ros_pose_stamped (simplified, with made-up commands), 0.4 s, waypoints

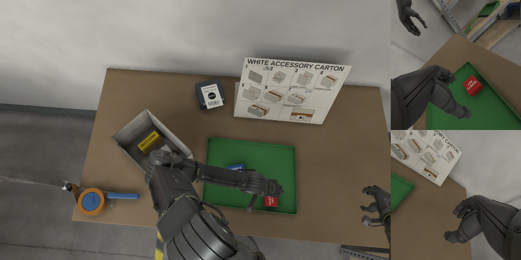R 523 -138 229, 4 1 -100, 94 34 4, 41, tips 13 12 105, 18 67 105, 3 66 105, -10 66 103, -23 68 92. L 340 102 113, -1 1 -100, -62 79 2, 69, tips 12 2 105, 17 -80 106, 4 -81 105, -10 -81 102, -23 -79 90. Base. Camera 109 259 1066, 23 22 -95, 68 -73 0
right_pose: {position: {x: 0.5232, y: -0.1383, z: 0.2285}, orientation: {x: 0.574, y: 0.818, z: 0.014, w: 0.013}}
right_gripper: {position: 0.0414}
right_thumb: {thumb_x: 0.0131, thumb_y: 0.0122, thumb_z: 0.1046}
right_index: {index_x: 0.0182, index_y: 0.0665, index_z: 0.1053}
right_middle: {middle_x: 0.0033, middle_y: 0.0659, middle_z: 0.1053}
right_ring: {ring_x: -0.0103, ring_y: 0.0663, ring_z: 0.1025}
right_little: {little_x: -0.0233, little_y: 0.0683, little_z: 0.0919}
left_pose: {position: {x: 0.3397, y: 0.1018, z: 0.1133}, orientation: {x: 0.325, y: -0.946, z: -0.008, w: 0.004}}
left_gripper: {position: 0.0695}
left_thumb: {thumb_x: 0.0123, thumb_y: 0.0017, thumb_z: 0.1049}
left_index: {index_x: 0.0174, index_y: -0.0800, index_z: 0.1058}
left_middle: {middle_x: 0.0038, middle_y: -0.0807, middle_z: 0.1054}
left_ring: {ring_x: -0.0101, ring_y: -0.0811, ring_z: 0.1024}
left_little: {little_x: -0.0227, little_y: -0.0795, little_z: 0.0900}
base: {forward: 0.0000, left: 0.0000, turn_left: 0.000}

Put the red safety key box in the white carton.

right_pose: {position: {x: 0.5233, y: -0.1388, z: 0.2284}, orientation: {x: 0.574, y: 0.818, z: 0.014, w: 0.013}}
right_gripper: {position: 0.0416}
right_thumb: {thumb_x: 0.0131, thumb_y: 0.0123, thumb_z: 0.1046}
right_index: {index_x: 0.0182, index_y: 0.0664, index_z: 0.1053}
right_middle: {middle_x: 0.0033, middle_y: 0.0662, middle_z: 0.1048}
right_little: {little_x: -0.0235, little_y: 0.0683, little_z: 0.0919}
left_pose: {position: {x: 0.3562, y: 0.0558, z: 0.0908}, orientation: {x: 0.354, y: -0.935, z: 0.000, w: 0.001}}
left_gripper: {position: 0.0693}
left_thumb: {thumb_x: 0.0124, thumb_y: 0.0016, thumb_z: 0.1049}
left_index: {index_x: 0.0174, index_y: -0.0802, index_z: 0.1057}
left_middle: {middle_x: 0.0038, middle_y: -0.0808, middle_z: 0.1054}
left_ring: {ring_x: -0.0101, ring_y: -0.0813, ring_z: 0.1024}
left_little: {little_x: -0.0232, little_y: -0.0814, little_z: 0.0898}
